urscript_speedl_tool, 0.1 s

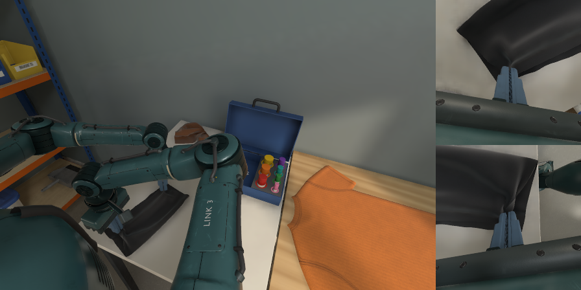R -261 582 314, 1 100 0, -33 1 -95, 2. L -159 582 465, 0 100 -6, -97 -2 -25, 2. Base. Camera 605, 3 64 77, 100 -5 0

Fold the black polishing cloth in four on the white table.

speedl(in_tool([0.000, 0.000, 0.000, 0.00, 0.04, -0.01]), a=5) # right
rq_move(245) # right
speedl(in_tool([-0.003, 0.001, 0.003, 0.02, -0.02, 0.00]), a=5) # left
rq_move(247) # left
set_base([0.000, 0.000, 0.00])
